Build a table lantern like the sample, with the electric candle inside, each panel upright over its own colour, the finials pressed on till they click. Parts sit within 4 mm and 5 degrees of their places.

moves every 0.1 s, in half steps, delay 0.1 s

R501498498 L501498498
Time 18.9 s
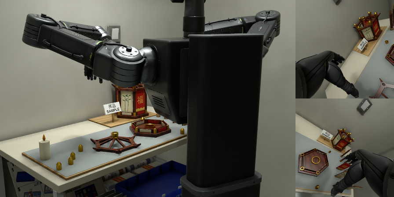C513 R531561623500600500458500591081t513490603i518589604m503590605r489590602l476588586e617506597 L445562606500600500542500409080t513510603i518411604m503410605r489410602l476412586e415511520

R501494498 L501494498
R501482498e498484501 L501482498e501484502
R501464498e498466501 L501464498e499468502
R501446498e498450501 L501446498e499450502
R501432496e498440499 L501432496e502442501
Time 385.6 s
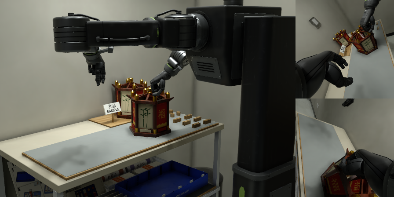C513 R509581611500600500401500516000t529554585i517535554m504534555r492532550l481532546e596516642 L452559573500600500491500400034t513484604i520437606m505437605r492466556l482467550e450511475

R550470546
R564484563
R568498564
R562508556
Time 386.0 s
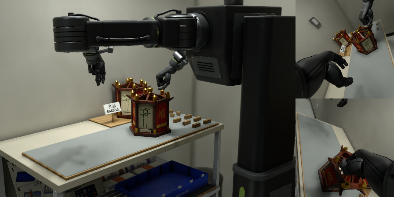C513 R518577620500600500401500516000t529554585i517535553m504534554r492532550l481532546e608513643 L452559573501600500491500400034t513484604i520437606m505437605r492466556l482467550e450511475

R544520539
R527528524
R513536512e506510500
R507538504
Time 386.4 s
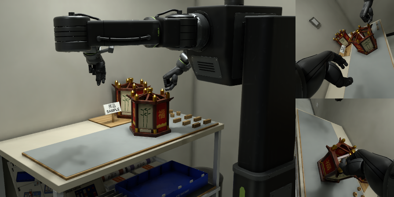C513 R523582625500600500401500516000t529554585i517535553m504534554r492532550l481532546e615514642 L452559573500600500491500400034t513484604i520437606m505437605r492466556l482467550e450511475

R504532501
R502526499
R502520499
R502520499
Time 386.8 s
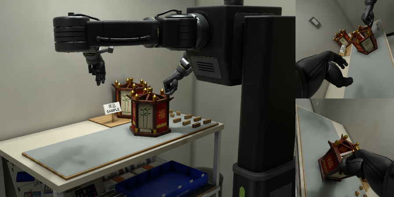C513 R523586625500600500401500516000t529554585i517535553m504534553r492532550l481532546e614516642 L452559573500600500491500400034t513484604i520437606m505437605r492466556l482467550e450511475

R504520501
R504524501
Ri500500501
R506522502m500499502
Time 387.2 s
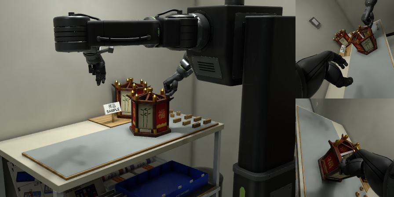C513 R523586625499600501401499516000t529554585i517535552m505534552r492532550l481532546e614517642 L452559572500600500491500400034t513484604i520437606m505437605r492466556l482467550e449511476

R506522502
Ri500500502
hold
Rm500500502
R506518500 Lt500506500i500495500m500495500
R506510500i500500503m500500503 Lt500511500i500489500m500489500
R506500500 Lt500516500i500484500m500485500
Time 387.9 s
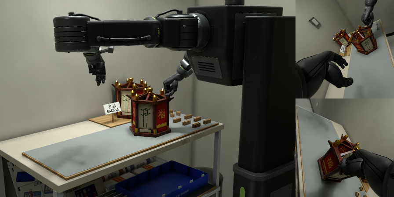C513 R523586625499600501401499516000t529554585i517535553m505533553r492532550l481532546e614517642 L452559573500600500491500400044t513489604i520432606m505432605r492466556l482467550e449511476

R504490499i501501502m500501502 Lt500517500i500483500m500483500
R504472499 Lt500517499i500487499m500483500
R502452499 Li500492499
R506428502i500500499m500500499 Li500495499
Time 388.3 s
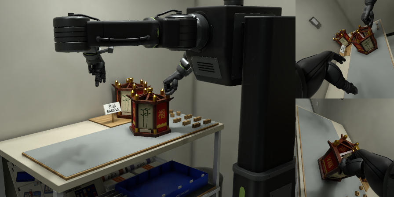C513 R523583626500600500401500516000t529554585i518536555m505534555r492532550l481532546e615515642 L452559573500600500491500400080t513509604i520414605m505412606r492466556l482467550e450511475

R512410509e519442497
R527410532500496500500
R546428560500488500500
R563452583500482500500
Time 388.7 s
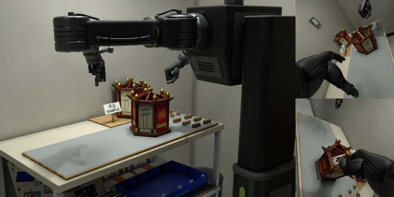C513 R526570630500600500401500514000t529554585i518536554m505534554r492532550l481532546e621506641 L452559573501600500491500400080t513511603i520412605m505410606r492466556l482467550e450511475

R574472596500480500500
R578482604500480500500
R579486606500480500500
R576488601500480500500
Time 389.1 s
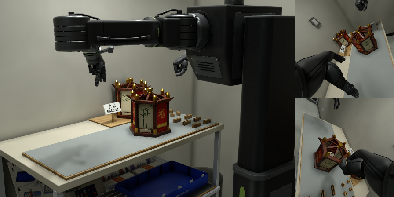C513 R540566648500600500400500502000t529554585i518536554m505534554r492532550l481532546e634505638 L452559573500600500491500400080t513511603i520413605m505410606r492466556l482467550e450511475

R570490593500482500500
R561490581500484500500
R549492563500488500500
R534494542500492500500
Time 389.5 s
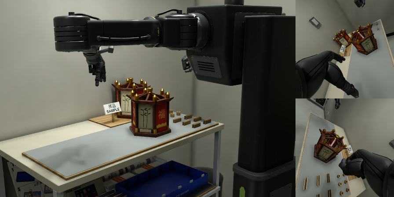C513 R550564661500600500400499493000t529554585i518536554m505534554r492532550l481532546e639508635 L452559573500600500491500400080t513511603i520413605m505410606r492466556l482467550e450511475

R519496522
R508498508
hold
hold
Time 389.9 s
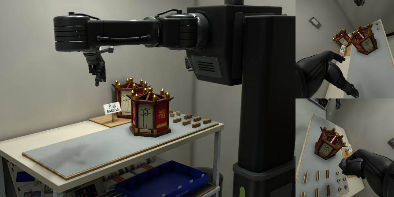C513 R551564663500600500400500492000t529554585i518536554m505534554r492532550l481532546e640508635 L452559573500600500491500400080t513511603i520413605m505410606r492466556l482467550e450511475

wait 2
Ri500499500
Rt499495506i499495510m500499503
Rt497480516i500500534m499498518r500500501
Rt490455520i501525549m499522544r500501503l501500501
Rt487449512i501557539m500550546r500500503l501501502
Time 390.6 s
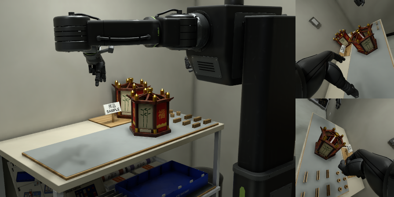C513 R551564663500600500400500492000t530539598i519530573m504531566r492532550l481532546e640508635 L452559573500600500491500400080t513511603i520413605m505410606r492466556l482467550e450511475

Rt488458501i501553518m501549529r500501504
Rt491476497i503531500m501533507r500501503
Rm501517500l500500501
Rt497496499i501503499r500501501l500500501
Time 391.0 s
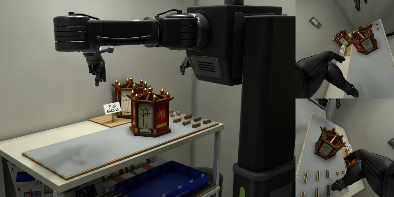C513 R551564663500600500400500492081t514492604i519588605m505583606r492533554l482532548e640508635 L452559573500600500491500400080t513511603i520413605m505410606r492466556l482467550e450511475

Rr500501501
Rl501500501
hold
hold
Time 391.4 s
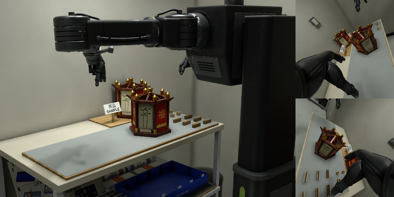C513 R551564663500600500400500492081t513490603i520589604m505590606r492534556l482532549e640508635 L452559573500600500491500400080t513511603i520413605m505410606r492466556l482467550e450511475

hold
hold
hold
hold
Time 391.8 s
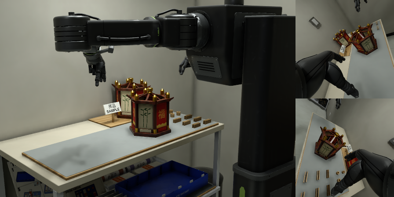C513 R551564663500600500400500492081t512490603i520589604m505590606r492534556l483532550e640508635 L452559573500600500491500400080t513511603i520413605m505410606r492466556l482467550e450511475

hold
hold
hold
hold
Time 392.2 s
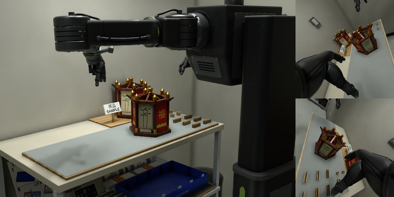C513 R551564663500600500400500492081t512490603i520589604m505590606r492534556l483532550e640508635 L452559573500600500491500400080t513511603i520413605m505410606r492466556l482467550e450511475

done
